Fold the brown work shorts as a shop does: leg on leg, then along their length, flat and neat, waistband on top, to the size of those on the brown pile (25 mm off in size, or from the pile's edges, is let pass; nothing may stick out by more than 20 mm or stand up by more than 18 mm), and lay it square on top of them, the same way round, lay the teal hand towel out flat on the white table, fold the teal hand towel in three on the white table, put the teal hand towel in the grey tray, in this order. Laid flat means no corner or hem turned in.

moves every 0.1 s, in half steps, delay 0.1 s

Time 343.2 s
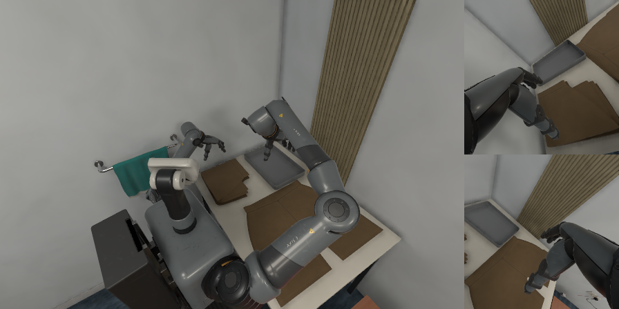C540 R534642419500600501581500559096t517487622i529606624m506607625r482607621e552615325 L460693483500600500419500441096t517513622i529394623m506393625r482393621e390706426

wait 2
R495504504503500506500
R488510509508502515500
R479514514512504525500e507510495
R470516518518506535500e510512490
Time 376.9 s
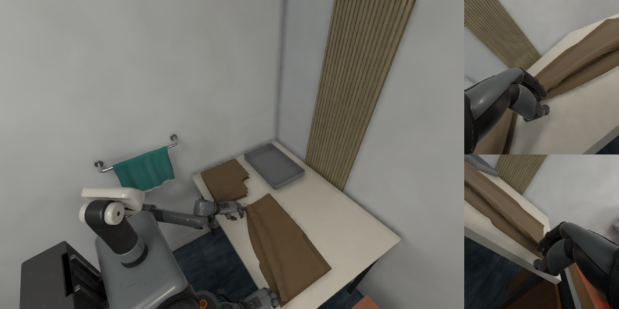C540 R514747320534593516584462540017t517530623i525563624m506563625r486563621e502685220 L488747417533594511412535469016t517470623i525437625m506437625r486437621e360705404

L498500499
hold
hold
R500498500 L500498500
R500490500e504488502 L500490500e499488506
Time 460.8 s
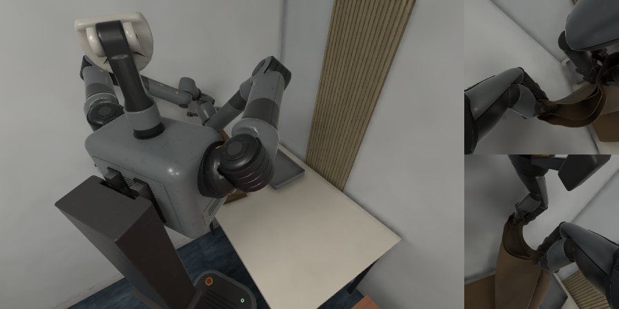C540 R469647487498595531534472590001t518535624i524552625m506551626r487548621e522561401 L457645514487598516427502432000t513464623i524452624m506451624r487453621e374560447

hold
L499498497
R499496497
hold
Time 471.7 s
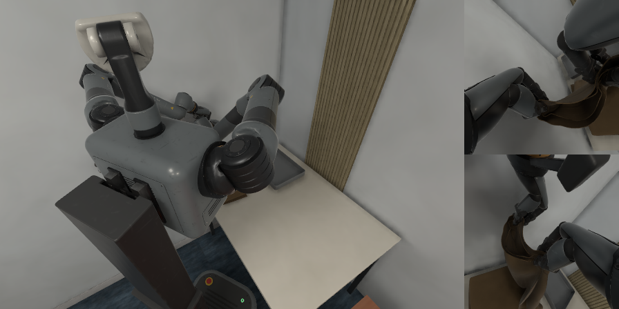C540 R462662483498595531534472590001t518535624i524552625m506551626r487548621e518574404 L450660510488598516427502432000t513464623i524452624m506451624r487453621e369568447

R482498490 L483498489
R482498488e487494502 L481498489
R480496487 L480498487
R478498486 L478498486
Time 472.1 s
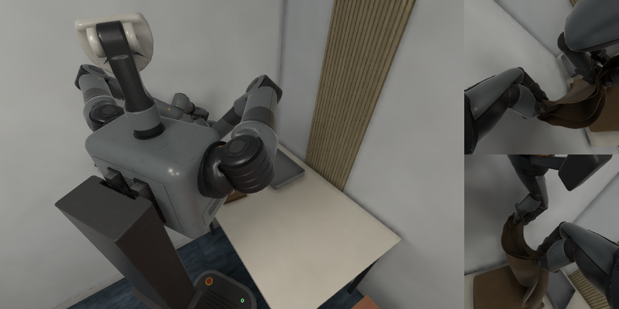C540 R458662481498595531534472590001t518535624i524552625m506551626r487548621e516574404 L446660507488598516427502432000t513464623i524452624m506451624r487453621e365568444

R476498485 L478498486
R476498485 L478498486
R476496485 L476498485e484492487
R476498485501500498500 L476498485
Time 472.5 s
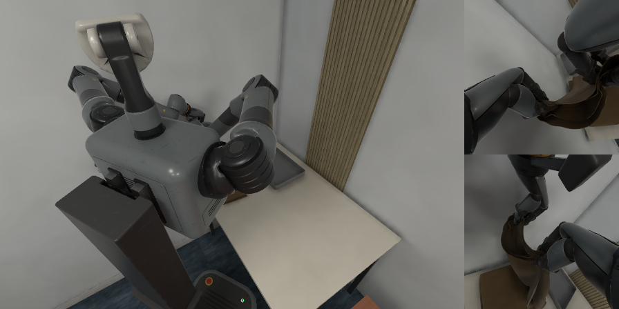C540 R453661478498595531534472590001t518535624i524552625m506551626r487548621e513574405 L441660505488598516427502432000t513464623i524452624m506451624r487453621e361567441

R478498486 L478498486
R477498488 L477500483
R477496488 L480498487
R480498487 L482498488
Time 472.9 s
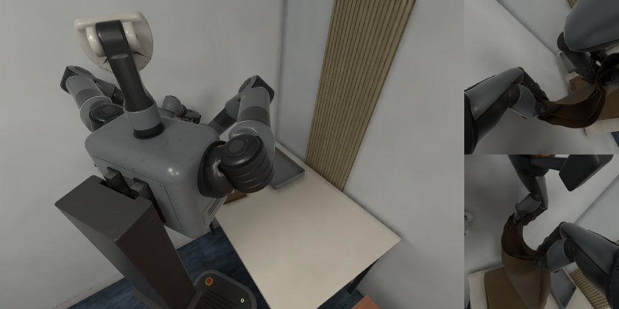C540 R448661475498595531534471589001t518535624i524552625m506551626r487548621e510575406 L436660502488598516427502432000t513464623i524452624m506451624r487453621e357566437

R483498489 L483498489
R485498490e486496501 L485498490
R489498492 L489498492
R494498494 L493498496
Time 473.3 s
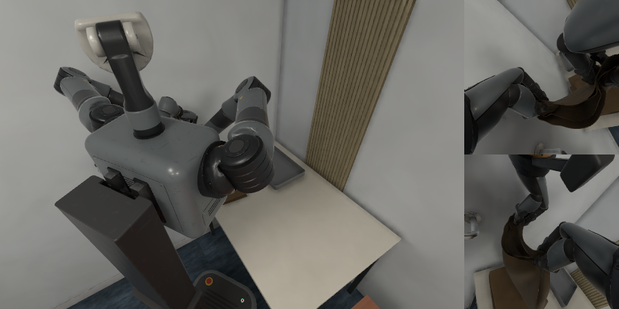C540 R445661473498595531534471589001t518535624i524552625m506551626r487548621e508575406 L433660499488598516427502432000t513464623i524452624m506451624r487453621e354566435

R496498498 L496498498
hold
hold
hold
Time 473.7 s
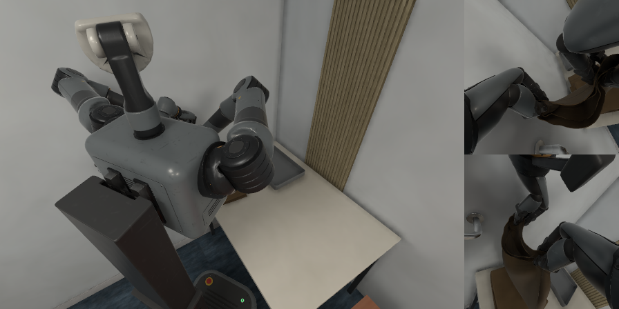C540 R444661472498595531534472589001t518535624i524552625m506551626r487548621e508575406 L432660499488598516427502432000t513464623i524452624m506451624r487453621e354566434

hold
hold
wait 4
R506494501 L508494502
R513490505 L513490505
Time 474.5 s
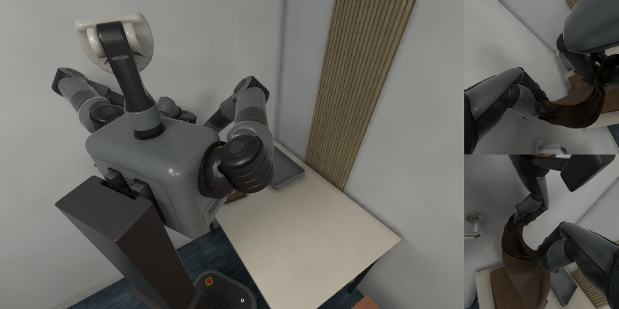C540 R444661473498595531534472589001t518535624i524552625m506551626r487548621e508575406 L432659499487598516427502432000t513464623i524452624m506451624r487453621e355566435

R518486510 L518486510
R519486511 L519486511
R522484510 L521484511
R524482511 L523484512
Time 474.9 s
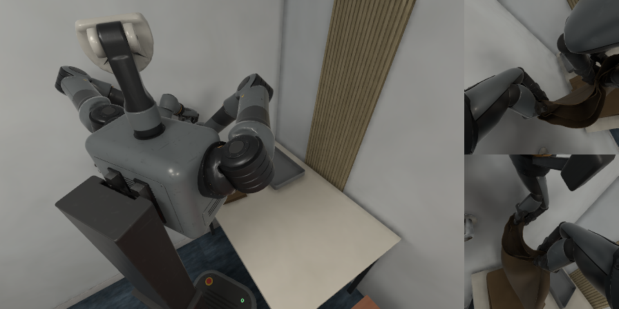C540 R449658475498595531534472590001t518535624i524552625m506551626r487548621e512573405 L436656502488598516427502432000t513464623i524452624m506451624r487453621e357565437

R523480512 L524482511
R525480513e516482495 L526480512
R527480513e519482494 L528478515
R531480514e520480493 L528480515
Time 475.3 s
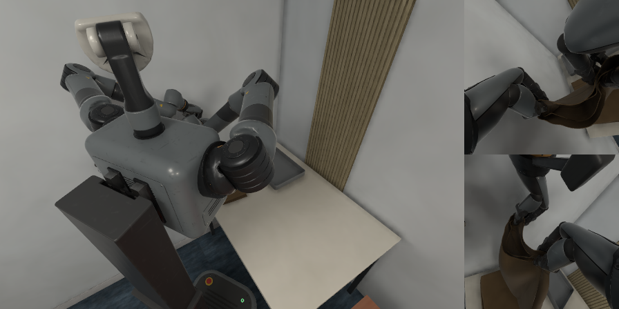C540 R454654478498595531534471589001t518535624i524552625m506551626r487548621e516569404 L442652505488598516427502431000t513464623i524452624m506451624r487453621e361563440

R531480514 L531480514e526486514
R533476515 L533478515e528486515
R534476516 L534476516
R534476516 L534476516
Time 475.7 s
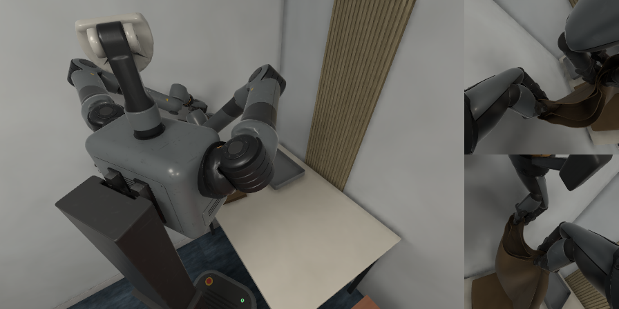C540 R461649482498595531534471590001t518535624i524552625m506551626r487548621e520566402 L449648508488598516427502432000t513464623i524452624m506451624r487453621e366561443

R534476516 L534474516
R535474515 L534474516
R535472515 L536472517
R537472516e520480488 L537474516
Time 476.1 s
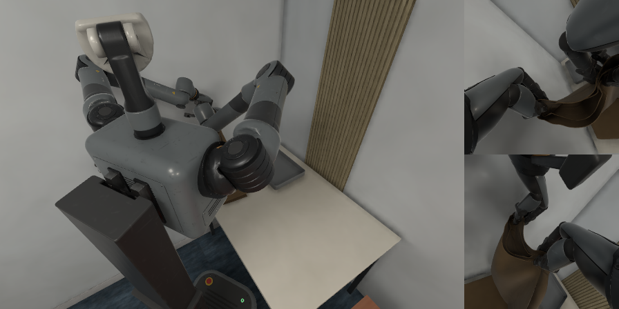C540 R469644485498595531534471590001t518535624i524552625m506551626r487548621e526563400 L457642512488598516427502431000t513464623i524452624m506451624r487453621e372559446

R537474516e518478487 L537474516
R538474514e518482487 L537474516
R540476515e521486486 L537476516
R540478515e521488486 L539478517
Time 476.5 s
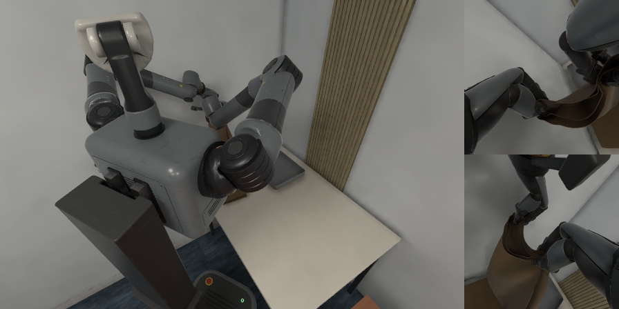C540 R477639489498595531534471589001t518535624i524552625m506551626r487548621e530559397 L465637516488598516427502432000t513464623i524452624m506451624r487453621e379557449

R539482517e517490489 L539482517
R539486517e517494489 L539486517
R540488515e515494490 L539486517
R540488515 L539488517
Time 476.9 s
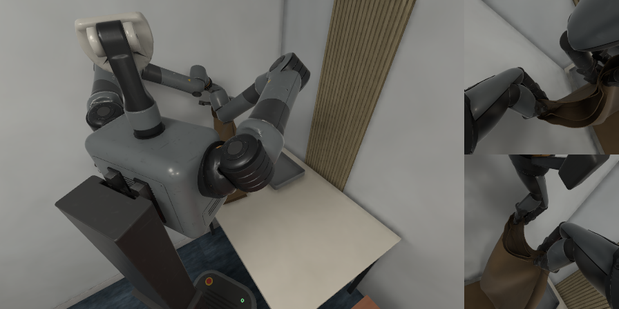C540 R486636493498595531534471589001t518535624i524552625m506551626r487548621e533558395 L473634519488598516427502432000t513464623i524452624m506451624r487453621e388557451

R537488516 L537488516502500501500
R538490514 L535490515
R536492513 L535490515
R536490513 L535490515
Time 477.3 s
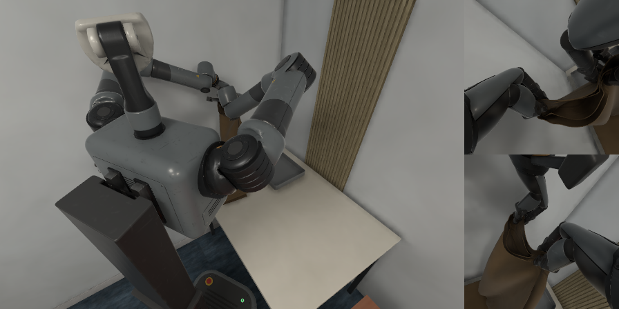C540 R494634496498595531534471589001t518535624i524552625m506551626r487548621e537558393 L481632523487598516427502432000t513464623i524452624m506451624r487453621e396557453

R534492512 L535492515
R533494511 L534494514
R531494510e505496496 L530494512
R528494511 L528494511
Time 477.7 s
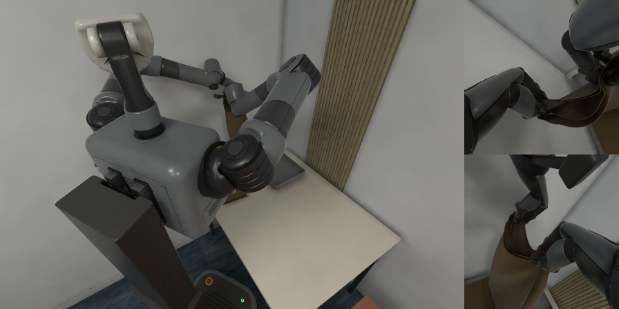C540 R501633499498595531534471589001t518535624i524552625m506551626r487548621e539558392 L489631526488598516427502431000t513464623i524452624m506451624r487453621e403559454

R527494510500500500500 L526496512
R526496507 L524496511e530502500
R521498507 L520496509
R519498506 L519496506
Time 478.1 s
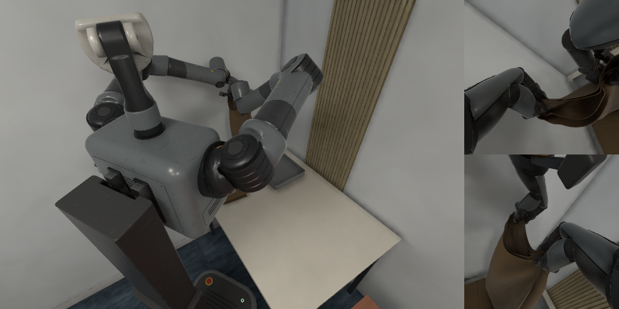C540 R506632501498595531534471589001t518535624i524552625m506551626r487548621e540558391 L494630528488598516427502432000t513464623i524452624m506451624r487453621e410560454

hold
R503498499 L502498501
hold
hold
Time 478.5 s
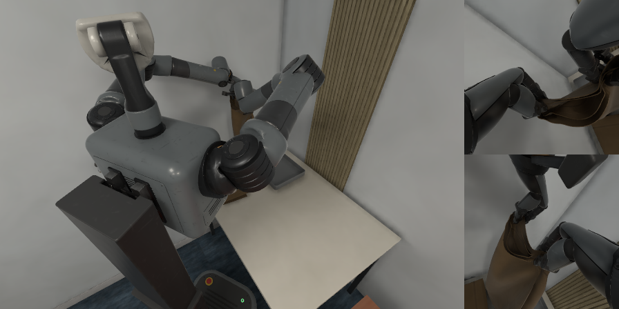C540 R508632502498595531534471589001t518535624i524552625m506551626r487548621e540558391 L496630529488598516427502431000t513464623i524452624m506451624r487453621e411561455

hold
R497504496 L497504496
R494508494 L494508494
R490510493 L489512494
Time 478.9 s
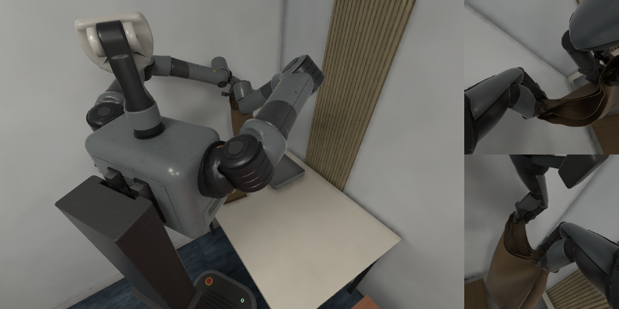C540 R507633501498595531534471589001t518535624i524552625m506551626r487548621e540559391 L495631528488598516427502432000t513464623i524452624m506451624r487453621e410561455

R489512492 L488512493
R487514491 L486514492
R486516492 L488516493
R489518492 L488518493
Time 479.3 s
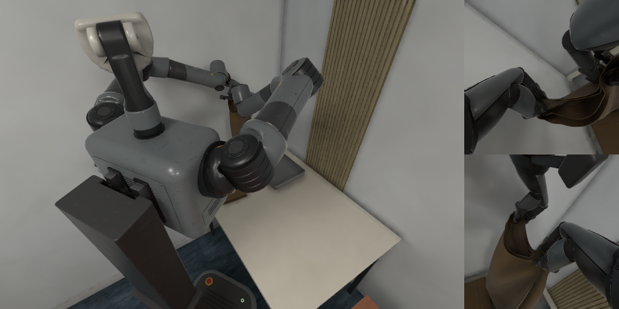C540 R505637500498595531534471589001t518535624i524552625m506551626r487548621e540561392 L493634527488598516427502431000t513464623i524452624m506451624r487453621e408561455

R489520492e495506504 L489520492
R489520492 L487524491
R489520492 L486524492
R489522492 L488524493
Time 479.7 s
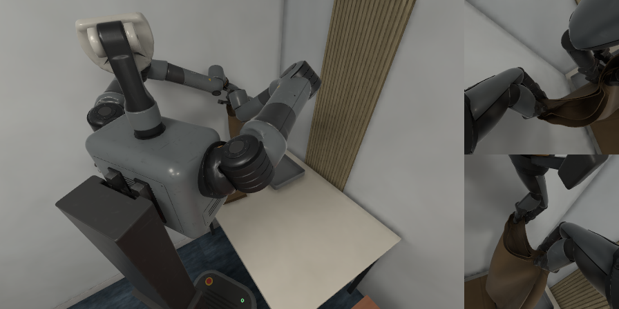C540 R502641499498595531534471589001t518535624i524552625m506551626r487548621e540563393 L490639525488598516427502431000t513464623i524452624m506451624r487453621e405563455

R487526491 L488526493e495506502
R487526491 L487526491e493504501
R487522491 L485524490e488504500
R483520489 L481524489
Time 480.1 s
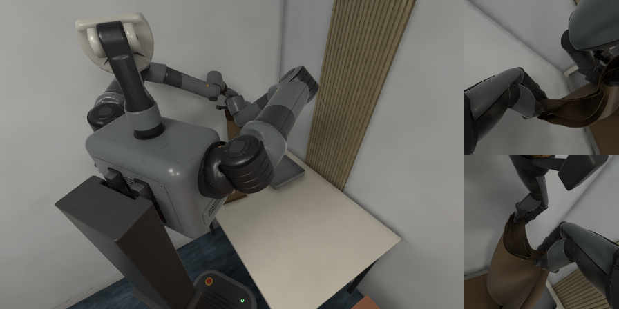C540 R500647497498595531534471589001t518535624i524552625m506551626r487548621e539567394 L487645524487598516427502431000t513464623i524452624m506451624r487453621e403564456

R479520489 L480522487
R475520487 L477522488
R474520486 L474522486
R474518486e489506508 L475520484
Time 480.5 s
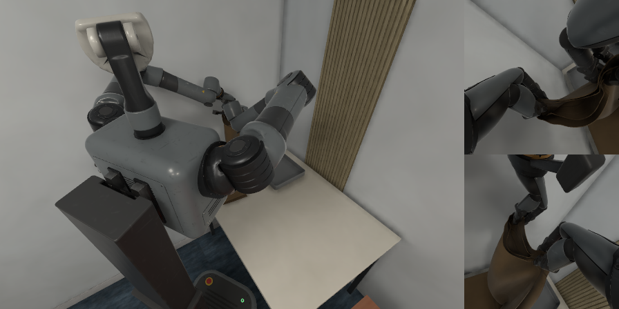C540 R495652494498595531535471589001t518535624i524552625m506551626r487548621e538570396 L482650521487598516427502431000t513464623i524452624m506451624r487453621e399566456

R472518485e490504506 L473518483
R471516482e489510508 L471518482
R471514482e489510508 L470516484
R470510484e486506508 L470512484
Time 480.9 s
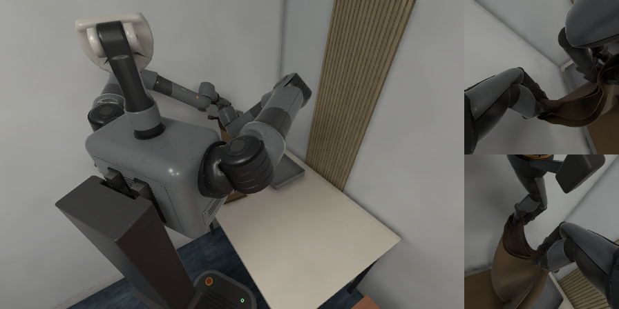C540 R489655491498595531534471589001t518535624i524552625m506551626r487548621e535572397 L476654518488598517427502431000t513464623i524452624m506451624r487453621e393567455

R470510484e490506506 L471512482
R470510484e490508506 L471510482
R470508484e487504507 L470508484
R471506482 L471508482
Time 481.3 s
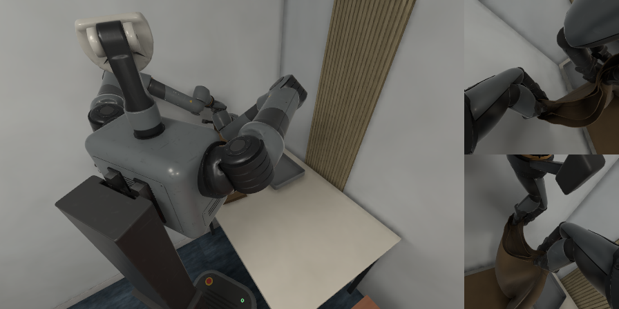C540 R482658488498595531534471589001t518535624i524552625m506551626r487548621e533573399 L470657515488598517427502432000t513464623i524452624m506451624r487453621e386568454

R473504483 L471508482
R470504484 L472506485498500499500
R470506484 L473506483
R472506485 L473506483
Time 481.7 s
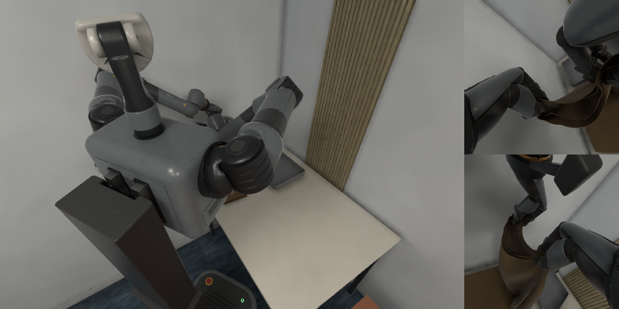C540 R476659484498595531534471589001t518535624i524552625m506551626r487548621e530575400 L464659511488598516427502432000t513464623i524452624m506451624r487453621e380568452

R472504485e488500505 L473506483
R475502484e488498505 L475504484
R475502484e488500505 L474504486
R473504483e485500506 L474502486
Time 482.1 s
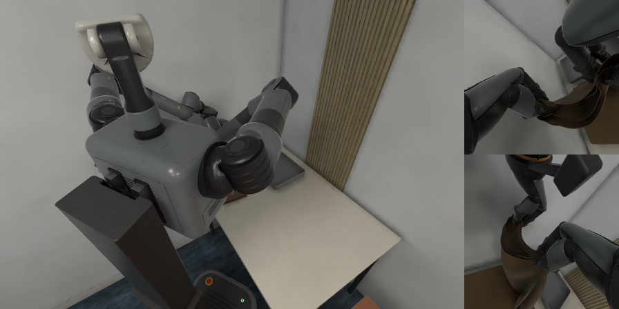C540 R470660481498595531534471589001t518535624i524552625m506551626r487548621e528575401 L458660508488598516427502432000t513464623i524452624m506451624r487453621e374569449

R475504484 L475504484
R475500487 L476502485
R477500488 L478500486
R477500488 L480500487
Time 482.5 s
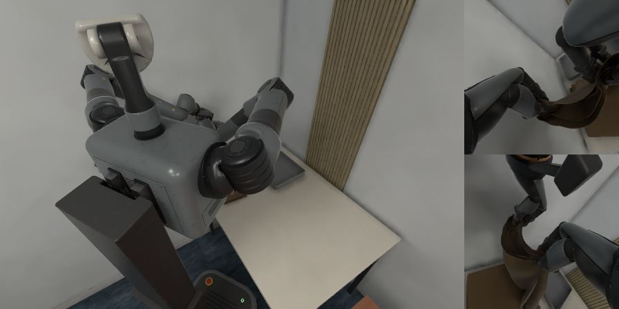C540 R465661478498595531534471589001t518535624i524552625m506551626r487548621e525576402 L452661505488598516427502432000t513464623i524452624m506451624r487453621e369569447

R480500487 L479500489e489490492
R482500488 L482502488e489490492
R482500490 L483500489e487496491
R484498491 L483500489e487498491
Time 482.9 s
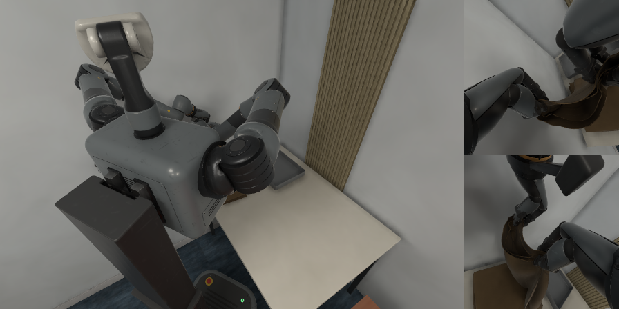C540 R461661476498595531535472589001t518535624i524552625m506551626r487548621e523577403 L448661503488598516427502432000t513464623i524452624m506451624r487453621e366567445

R484498491 L486498492e484502491
L491498495e491502495
R497500496 Le496500498
hold
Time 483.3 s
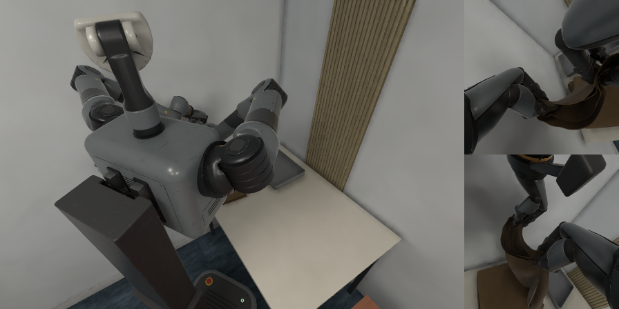C540 R458661475498595531534472589001t518535624i524552625m506551626r487548621e521577403 L446661502488598516427502432000t513464623i524452624m506451624r487453621e364568443

hold
hold
hold
R494496494 L494498494
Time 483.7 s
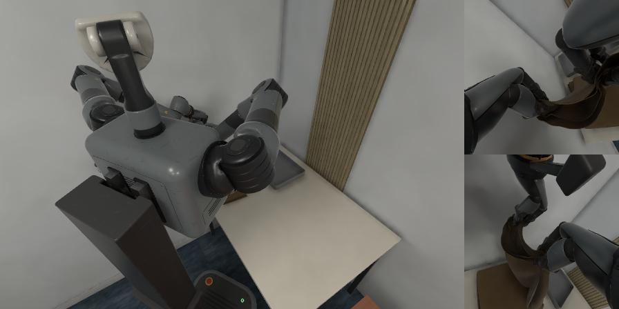C540 R459661475498595531534472589001t518535624i524552625m506551626r487548621e521577403 L446661502488598516427502432000t513464623i524452624m506451624r487453621e364568443

R490496490 L490498490
R487496486 L487496486
R484496484 L484496484
R480494482 L482496483
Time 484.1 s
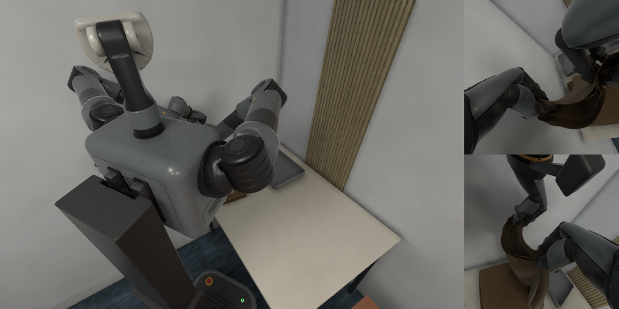C540 R456661472498595531534472589001t518535624i524552625m506551626r487548621e520577404 L444660499488598516427502432000t513464623i524452624m506451624r487453621e361567441

R480494482 L481496481
R479494480e492494502 L481496481
R479496480e489492503 L481496481
R482494483 L480494482
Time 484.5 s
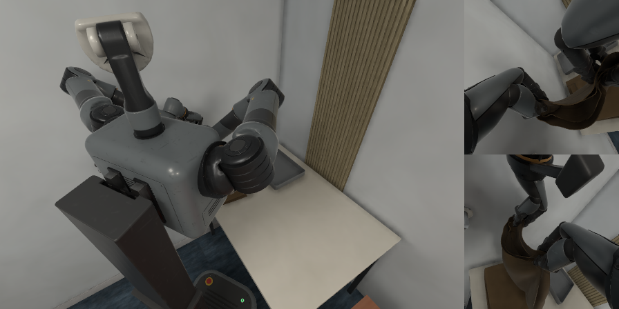C540 R452660468498595531534472589001t518535624i524552625m506551626r487548621e518577404 L439660495488598516427502432000t513464623i524452624m506451624r487453621e357567437

R483494486 L484494484
R485496485 L487496486
R489496487 L490498490
R494498494 L495498493
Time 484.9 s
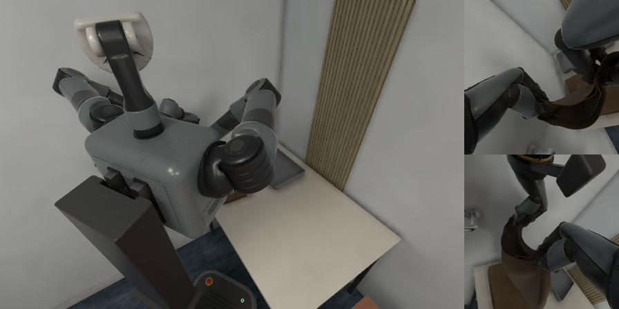C540 R448659465498595531534472589001t518535624i524552625m506551626r487548621e517577405 L436659493488598516427502432000t513464623i524452624m506451624r487453621e354566434

hold
hold
L500500500
hold
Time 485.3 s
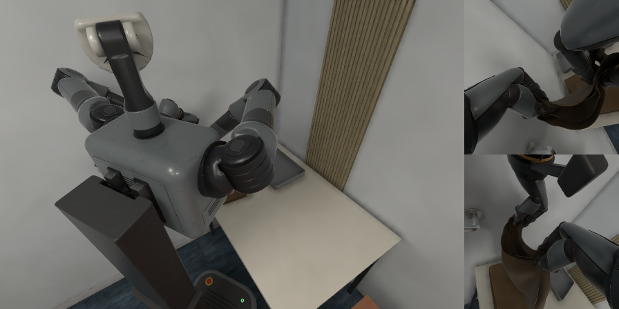C540 R448659465498595531534472589001t518535624i524552625m506551626r487548621e516577405 L436659492487598516427502432000t513464623i524452624m506451624r487453621e354566434

hold
hold
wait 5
R496498503 L498500504
R494498506 L495500509
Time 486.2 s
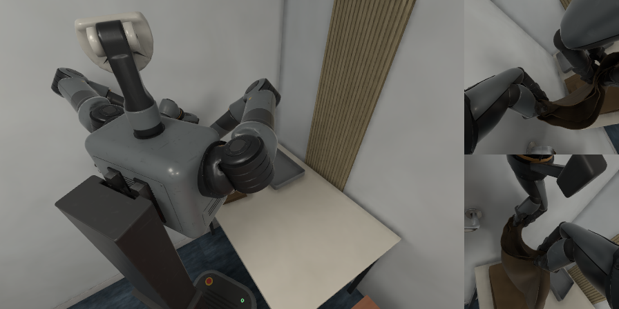C540 R448659466498595531535472589001t518535624i524552625m506551626r487548621e516577405 L436659493487598516427502432000t513464623i524452624m506451624r487453621e354566434

R493498510 L493500512
R492498514 L491500513
R491498516 L490500515
R490498515 L490502515
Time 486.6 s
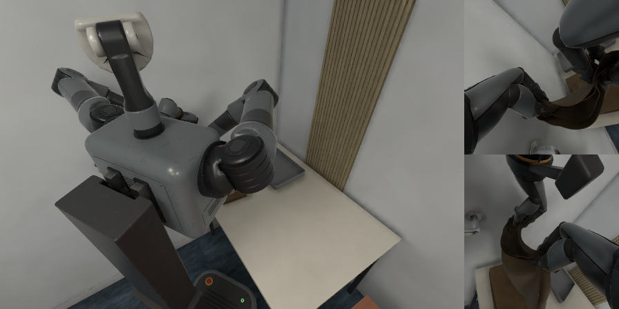C540 R446659469498595531535472590001t518535624i524552625m506551626r487548621e514578405 L434659496487598516427502432000t513464623i524452624m506451624r487453621e354566434

R490498515 L491502516
R491498513e487498502 L491500516
R493498512e487494502 L493500512
R494496511e495500502 L495500509
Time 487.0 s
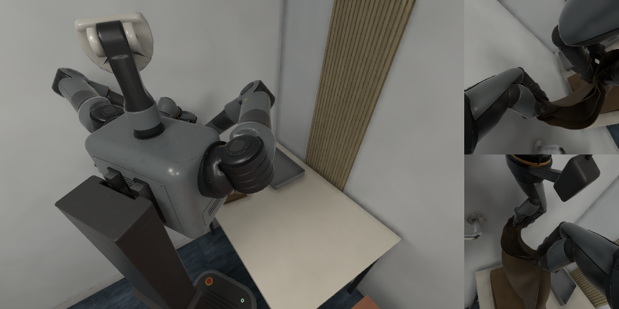C540 R444659472498595531535472590001t518535624i524552625m506551626r487548621e511578406 L432660499487598516427502432000t513464623i524452624m506451624r487453621e354566434

Re497500501
hold
hold
hold
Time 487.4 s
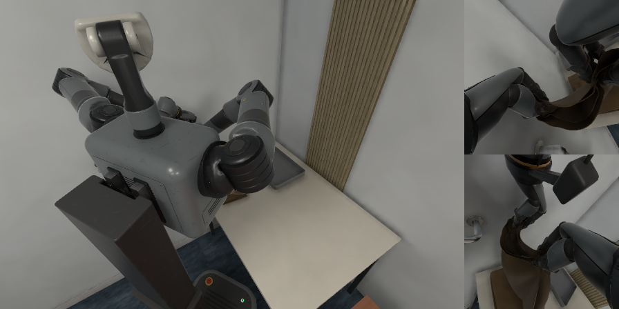C540 R444658473498595531535472589001t518535624i524552625m506551626r487548621e511578406 L432660500487598516427502432000t513464623i524452624m506451624r487453621e354566435

hold
hold
hold
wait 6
Re503502499 L500498500e501500498
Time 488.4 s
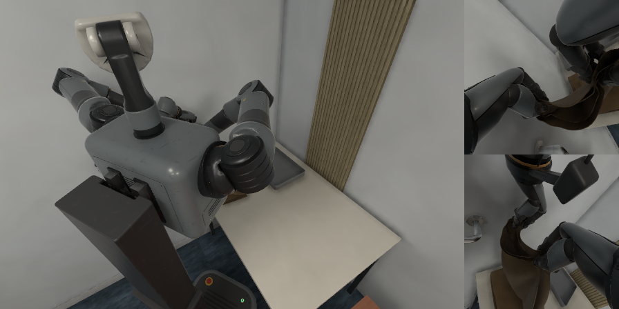C540 R444658473498595531534472589001t518535624i524552625m506551626r487548621e511578406 L432660500487598516427502432000t513464623i524452624m506451624r487453621e354566435

Le500500496
hold
Re505504498 Le493512492
Re505508498 Le492518489
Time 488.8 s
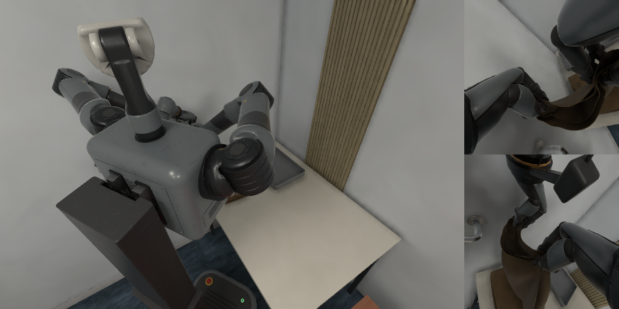C540 R444658473498595531534472590001t518535624i524552625m506551626r487548621e512579405 L432660500488598516427502432000t513464623i524452624m506451624r487453621e354567434

R500498500e508510498 Le491520488
Re508510498 Le492520489
Re508512498 L500498500e493522487
Re508514498 Le492526486
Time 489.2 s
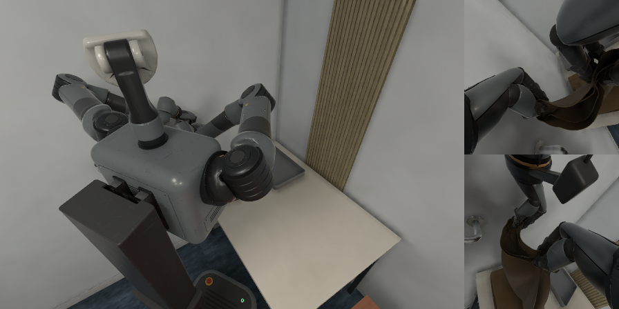C540 R444658473498595531534472590001t518535624i524552625m506551626r487548621e513582405 L431660500487598516427502431000t513464623i524452624m506451624r487453621e352572431

Re509514496 Le492528486
Re507516495 Le492530486
Re507518495 Le492534486
Re507518495 L500498500e492536486
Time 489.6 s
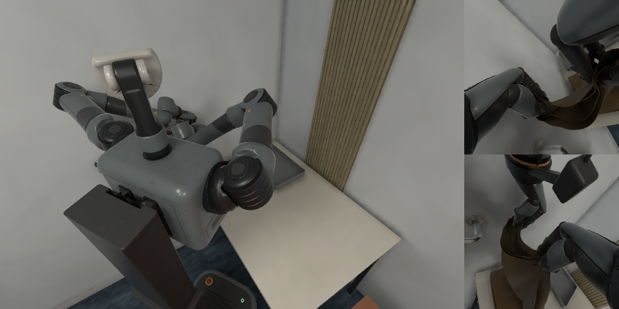C540 R444658473498595531534472589001t518535624i524552625m506551626r487548621e515586404 L432660500487598516427502432000t513464623i524452624m506451624r487453621e350578428

Re507518495 L502498501e492536486
Re507518495 Le493538487
Re506520494 Le493538487
R500498500e507522492 Le492540489
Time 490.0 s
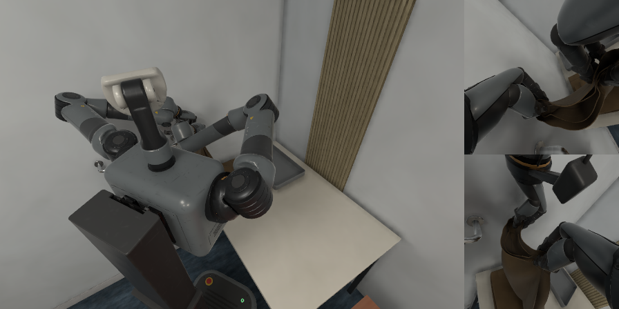C540 R444658473498595531534472590001t518535624i524552625m506551626r487548621e516590403 L431660500488598516427502431000t513464623i524452624m506451624r487453621e349587425

Re506520494 Le494540490
Re506520494 L500500500e496538491
Re506522494 L502500501e498538492
R500498500e504522493 Le497540494
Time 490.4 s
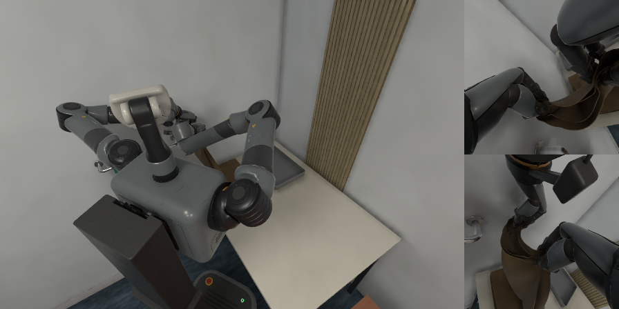C540 R444658473498595531534472590001t518535624i524552625m506551626r487548621e517595401 L431660500487598516427502432000t513464623i524452624m506451624r487453621e348595423

Re504522493 Le497538494
R500498500e504520493 Le497536494
Re502520492 Le498536495
Re502522492 L500500500e498536495
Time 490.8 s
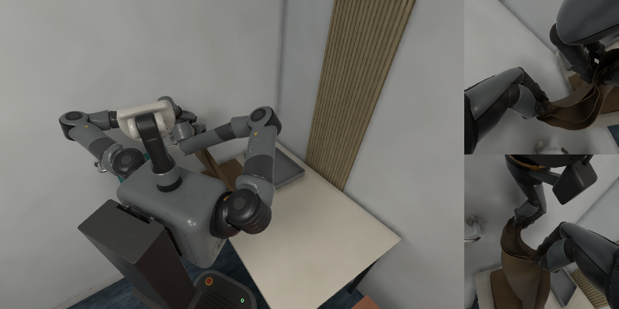C540 R444658473498595531534471590001t518535624i524552625m506551626r487548621e518600400 L432660500488598516427502431000t513464623i524452624m506451624r487453621e347603422

Re504520493 Le499532497
R500498500e503516495 Le498526499
Re500512496 Le500520500
Re500510496 Le500516500
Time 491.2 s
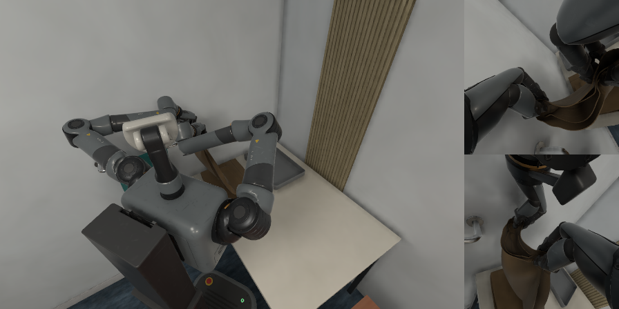C540 R444658473498595531534471590001t518535624i524552625m506551626r487548621e519603399 L431660500488598516427502431000t513464623i524452624m506451624r487453621e347609421

Re502508496 L502498501e500514500
R501500498 Le500510500
L500502500
hold
